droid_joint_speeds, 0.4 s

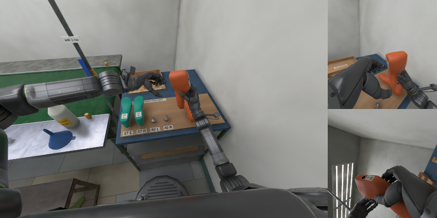R joints 8 12 -9 91 -14 33 139, 506 -142 1094, 23 78 58, 89 -41 19, 46, tips 14 15 124, 20 75 125, 3 77 125, -12 77 122, -27 76 109. L joints 91 42 -97 110 57 -20 88, 479 -31 1124, -9 -76 -64, -94 27 -19, 70, tips 15 -5 125, 21 -89 126, 4 -89 125, -13 -90 122, -28 -91 108. Torso joints 368. Base. Head -5 50. Camera 71 -6 1456, 64 -5 -77, -8 -100 0

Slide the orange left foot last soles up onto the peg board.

[0.03, 0.04, -0.20, -0.13, 0.24, 0.51, -0.12, 0.67, 0.000, 0.000, 0.000, 0.000, 0.000, 0.000, 0.000, 0.000, 0.000, 0.000, 0.000, 0.000, 0.000, 0.000, 0.000, -0.01, -0.02, 0.01, -0.01, -0.02, -0.01, 0.02, 0.27, 0.000, 0.000, 0.000, 0.000, 0.000, 0.000, 0.000, 0.000, 0.000, 0.000, 0.000, 0.000, 0.000, 0.000, 0.000, 0.000, 0.000, 0.000, 0.000, 0.00, 0.00]
